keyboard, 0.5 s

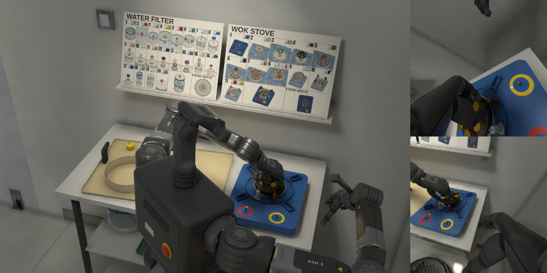R 411 1109 1199, -49 86 9, 36 11 92, 96, tips 15 -12 123, 21 106 124, 4 106 125, -13 107 122, -28 104 102. L 258 1184 1424, 0 98 20, -100 1 -4, 9, tips 15 -29 124, 16 -64 125, 6 -43 73, -10 -40 65, -21 -38 57. Base. Camera 1309, 0 56 83, 100 0 0

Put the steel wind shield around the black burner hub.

L> z46 thumb 0 31 1 index 1 -30 2 middle -2 -24 41 ring -2 -14 37 little 0 -3 26
